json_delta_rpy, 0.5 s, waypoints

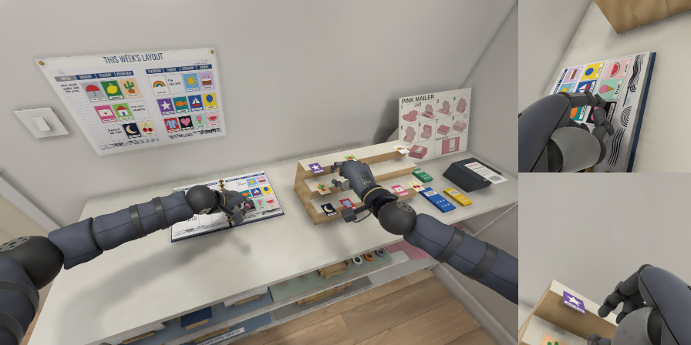R 558 -320 170, 71 10 -70, 70 2 72, 10, tips 15 29 125, 16 65 126, 6 43 74, -10 40 66, -22 39 60. L 555 -5 25, 3 -3 -100, -75 67 -4, 0, tips 33 -78 94, 30 -114 120, 6 -41 64, -10 -37 59, -22 -38 54. Base. Head -9 42. Camera 133 -14 605, 73 -11 -67, -15 -99 0

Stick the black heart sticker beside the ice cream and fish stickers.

{"right": {"position": {"x": 16.6, "y": -119.5, "z": 22.6}, "rotation": {"roll": -1.4, "pitch": 1.2, "yaw": 1.1}, "grip": 0.10, "thumb": {"thumb_x": 0.2, "thumb_y": 0.3, "thumb_z": 0.0}, "index": {"index_x": -0.2, "index_y": -0.2, "index_z": -0.1}, "middle": {"middle_x": -0.1, "middle_y": 0.1, "middle_z": 0.2}, "ring": {"ring_x": 0.0, "ring_y": 0.2, "ring_z": 0.1}, "little": {"little_x": 0.2, "little_y": -0.1, "little_z": 0.0}}, "left": {"position": {"x": -5.1, "y": 4.2, "z": -9.9}, "rotation": {"roll": 0.1, "pitch": 0.1, "yaw": 0.0}, "thumb": {"thumb_x": -0.3, "thumb_y": 0.2, "thumb_z": 0.2}, "index": {"index_x": -0.8, "index_y": 3.9, "index_z": 1.3}, "middle": {"middle_x": 0.0, "middle_y": 0.0, "middle_z": -0.1}, "ring": {"ring_x": 0.0, "ring_y": 0.0, "ring_z": -0.1}, "little": {"little_x": 0.2, "little_y": 0.4, "little_z": 0.5}}}
